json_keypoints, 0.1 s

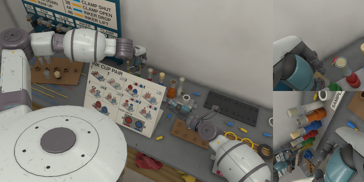R 630 4 190, -2 97 26, 45 24 -86, 11, tips 24 36 133, 26 80 136, 9 55 93. L 764 242 164, 3 0 -100, -99 -14 -3, 7, tips 21 -43 153, 34 -69 154, 9 -72 153. Base. Camera 40 -209 1059, 51 33 -80, 55 -84 1
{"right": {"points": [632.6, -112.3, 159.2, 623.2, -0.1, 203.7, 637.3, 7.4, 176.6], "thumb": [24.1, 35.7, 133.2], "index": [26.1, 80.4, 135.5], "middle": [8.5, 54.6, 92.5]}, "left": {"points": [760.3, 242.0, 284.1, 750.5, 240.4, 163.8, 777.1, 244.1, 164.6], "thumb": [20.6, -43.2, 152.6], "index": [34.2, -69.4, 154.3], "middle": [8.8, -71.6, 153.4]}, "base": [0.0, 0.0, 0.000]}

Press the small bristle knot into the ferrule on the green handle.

{"right": {"points": [632.9, -112.0, 159.1, 623.7, 0.2, 203.5, 637.7, 7.7, 176.4], "thumb": [24.1, 36.4, 133.2], "index": [26.1, 80.3, 135.5], "middle": [8.5, 54.6, 92.6]}, "left": {"points": [760.4, 243.3, 264.1, 753.5, 242.3, 143.9, 773.3, 245.1, 144.4], "thumb": [25.5, -73.7, 141.1], "index": [30.1, -52.7, 147.6], "middle": [7.8, -57.7, 147.5]}, "base": [-0.1, -0.1, 0.000]}
